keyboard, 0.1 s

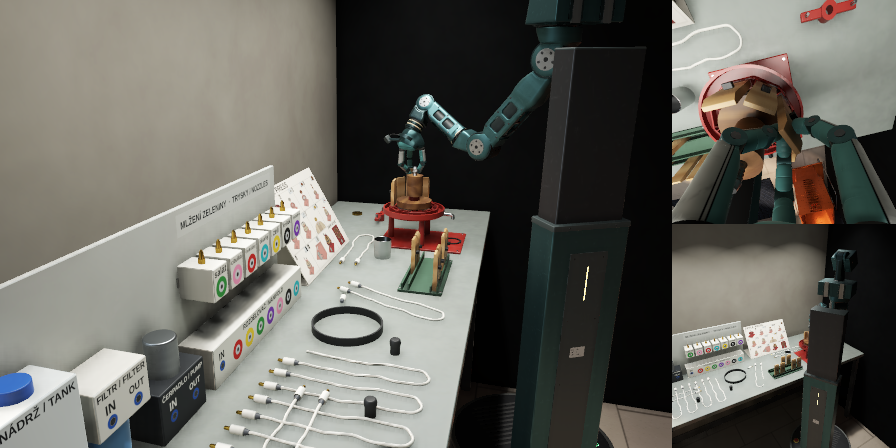R 269 403 1974, 6 100 7, 86 -9 50, 6, tips 0 -7 149, 16 10 152, -7 4 148. Base. Camera 637, 0 29 96, 100 1 0

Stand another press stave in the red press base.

> f1 w1 x3
